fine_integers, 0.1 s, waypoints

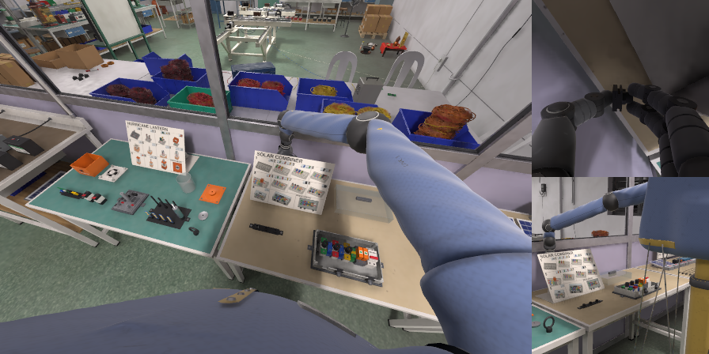R 918 99 64, 1 0 -100, -82 57 -1, 19, tips 0 -21 175, 15 20 177, -15 21 177. Base. Camera 134 17 906, 62 16 -77, 24 -97 0
91831,9865,6449,-14535,27742,-133,1902,0,-2122,17545,1517,2009,17743,-1517,2052,17750,0,0,0

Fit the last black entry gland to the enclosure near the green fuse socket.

91629,3984,6590,-9033,30110,16,492,0,-1253,17234,1517,1367,17480,-1517,1213,17468,-2,6,3
